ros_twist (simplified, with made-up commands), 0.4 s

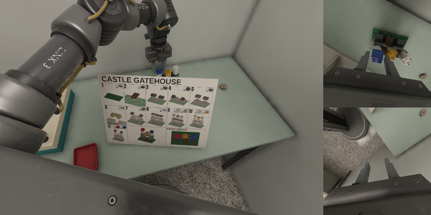R 380 -330 405, 0 0 -100, 100 2 0, 43. L 681 162 128, 0 0 -100, 58 -82 0, 42. Base. Camera 121 16 626, 56 13 -82, 23 -97 0

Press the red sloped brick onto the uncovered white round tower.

right_twist: {linear: {x: 0.000, y: 0.000, z: 0.000}, angular: {x: 0.00, y: 0.00, z: 0.00}}
right_gripper: {position: 0.043}
left_twist: {linear: {x: 0.000, y: 0.000, z: 0.007}, angular: {x: 0.00, y: 0.00, z: 0.00}}
left_gripper: {position: 0.042}
cmd_vel: {linear: {x: 0.000, y: 0.000}, angular: {z: 0.000}}
